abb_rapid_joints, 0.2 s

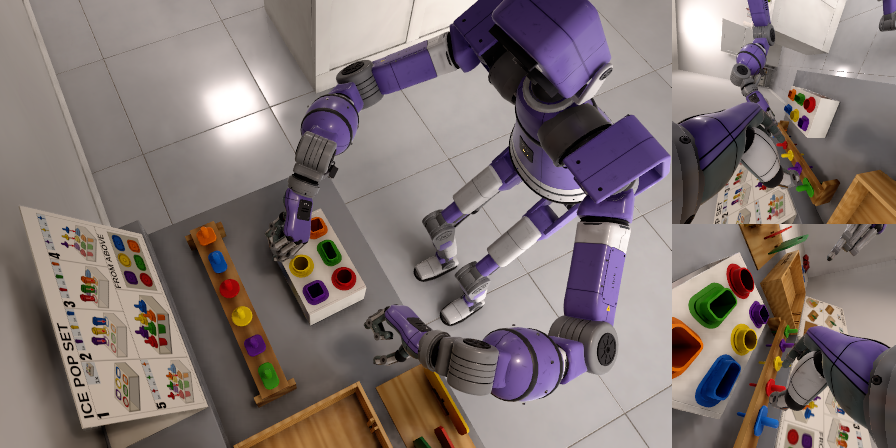R joints 81 26 -47 91 48 -58 -47, 658 -45 159, 68 -12 -73, 18 98 1, 27, tips 15 17 124, 15 76 125, 7 44 74, -10 40 66. L joints 81 50 -25 88 97 -84 -92, 581 248 242, 60 -15 -79, 24 97 0, 32, tips 15 -14 124, 15 -80 126, 7 -43 74, -10 -40 66. Torso joints 425. Base. Camera 788 426 1234, -23 -38 -90, -89 45 3
T_ROB_R: MoveAbsJ [81.2,25.7,-47.2,91.4,47.8,-58.4,-47.5], vmax, fine, tool0;
T_ROB_R: g_MoveTo 27.3;
T_ROB_R: Set_thumb [14.9,17.5,124.1];
T_ROB_R: Set_index [15.3,75.8,125.4];
T_ROB_R: Set_middle [6.6,43.7,73.8];
T_ROB_R: Set_ring [-9.8,40.3,66.0];
T_ROB_L: MoveAbsJ [80.7,49.7,-25.1,87.6,97.3,-83.8,-91.7], vmax, fine, tool0;
T_ROB_L: g_MoveTo 32.0;
T_ROB_L: Set_thumb [14.5,-14.4,124.1];
T_ROB_L: Set_index [14.6,-79.7,125.6];
T_ROB_L: Set_middle [6.5,-43.2,73.9];
T_ROB_L: Set_ring [-9.8,-40.4,65.5];
Set_torso [424.5];
Set_base [0.0,0.0,0.0];

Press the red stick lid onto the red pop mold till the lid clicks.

T_ROB_R: MoveAbsJ [87.3,17.0,-48.2,72.6,48.6,-54.7,-52.4], vmax, fine, tool0;
T_ROB_R: g_MoveTo 27.0;
T_ROB_R: Set_thumb [15.7,17.4,124.1];
T_ROB_R: Set_index [15.8,75.0,125.4];
T_ROB_R: Set_middle [6.6,43.8,73.9];
T_ROB_R: Set_ring [-9.8,40.4,65.8];
T_ROB_L: MoveAbsJ [80.6,49.7,-25.0,87.6,97.4,-83.8,-91.8], vmax, fine, tool0;
T_ROB_L: g_MoveTo 32.2;
T_ROB_L: Set_thumb [14.6,-14.5,124.1];
T_ROB_L: Set_index [14.6,-80.0,125.6];
T_ROB_L: Set_middle [6.5,-43.6,73.3];
T_ROB_L: Set_ring [-9.8,-40.6,65.3];
Set_base [-0.1,0.0,0.0];
